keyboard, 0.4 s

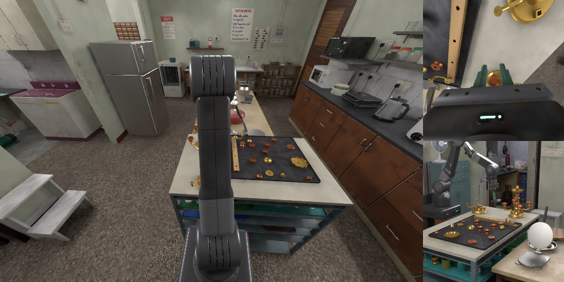R 29 527 663, -6 99 10, -91 -1 -42, 28. Base. Camera 679, 0 61 79, 100 0 0

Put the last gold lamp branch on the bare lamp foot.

> d58 f21 w67 q21
